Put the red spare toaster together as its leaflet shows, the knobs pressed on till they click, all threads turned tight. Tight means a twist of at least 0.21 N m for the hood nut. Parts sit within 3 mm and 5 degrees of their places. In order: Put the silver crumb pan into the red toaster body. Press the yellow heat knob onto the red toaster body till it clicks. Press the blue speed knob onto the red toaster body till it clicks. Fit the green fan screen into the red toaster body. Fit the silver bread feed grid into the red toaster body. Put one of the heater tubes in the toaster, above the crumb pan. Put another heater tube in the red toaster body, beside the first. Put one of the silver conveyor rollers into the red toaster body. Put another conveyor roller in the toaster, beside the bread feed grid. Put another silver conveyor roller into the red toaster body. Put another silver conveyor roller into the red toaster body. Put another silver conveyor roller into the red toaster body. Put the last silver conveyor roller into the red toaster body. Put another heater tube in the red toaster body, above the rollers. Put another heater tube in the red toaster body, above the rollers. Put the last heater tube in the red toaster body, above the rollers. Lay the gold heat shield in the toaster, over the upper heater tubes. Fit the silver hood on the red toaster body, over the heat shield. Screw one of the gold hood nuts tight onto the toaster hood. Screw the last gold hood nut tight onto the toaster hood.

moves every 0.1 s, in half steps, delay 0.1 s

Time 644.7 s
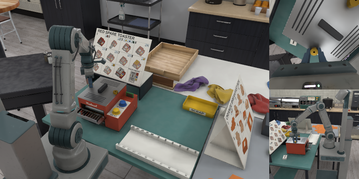C536 R437690517500600501514500401025e436586441

R500498500501558502500
R500498500500558500500
R500498500500558500500
R500498500500558500500
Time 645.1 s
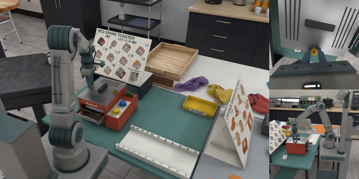C536 R437690517500600501473501404025e435586441

R500498500500558500500
R500498500500558500500
R500498500500558500500
R500498500500558500500
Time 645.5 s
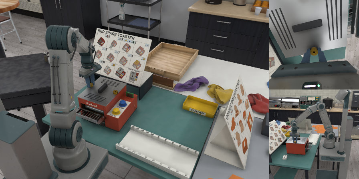C536 R437690517500600501437501422025e433586441

R500498500501558502500
R500500500500500500500
hold
hold
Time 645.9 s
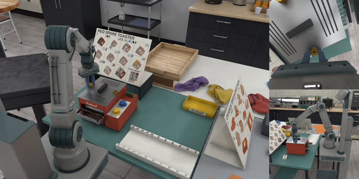C536 R437690517500600501429501429025e433586441

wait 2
R500500500500500500500
R500500500500510500500
R500500500500522500500
R500500500500528500500
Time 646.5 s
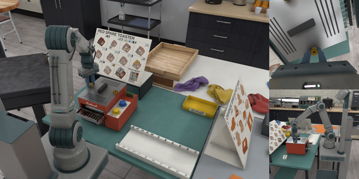C536 R437690517500600501427501432025e433586441

R500500500500530500500
R500500500500530500500
R500500500500528500500
R500500500500520500500
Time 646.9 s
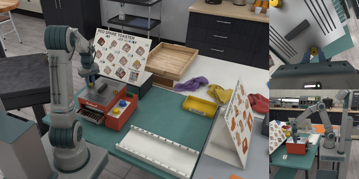C536 R437690517500600501415501447025e432586441

hold
hold
R500500500500502500519
hold
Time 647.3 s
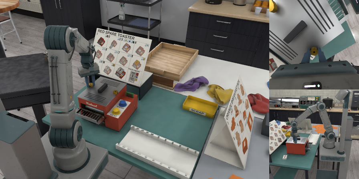C536 R437690517500600501413501451025e432586441

hold
R500500500500502500500
R500498500
R500486500
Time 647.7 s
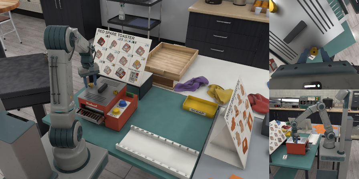C536 R437690517500600501412501452044e432586441

R499470498
R495446487
R490426474
R483412462
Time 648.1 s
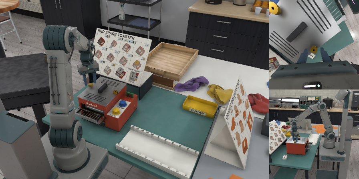C536 R436682516500600501412501453044e432584434

R478412453500500500540
R479422452500500500540
R482434457498500501540
R489454472498500501536
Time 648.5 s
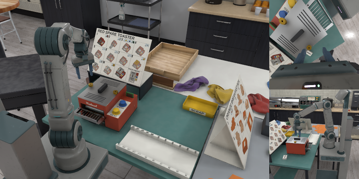C536 R432665507500600502412501452084e431581420

R493472483
R496488493
hold
R500500500
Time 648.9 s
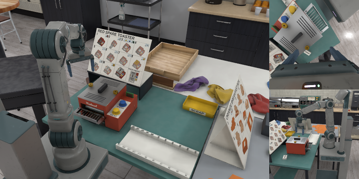C536 R431660503500600501412501453110e431580417

hold
hold
hold
hold
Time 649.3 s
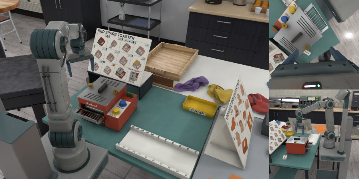C536 R431660503500600501412500452110e431580417

hold
hold
hold
hold
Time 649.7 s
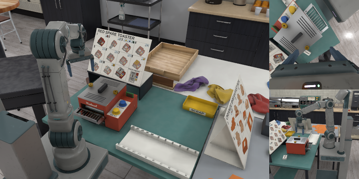C536 R431660503500600501412500452110e431580417

done
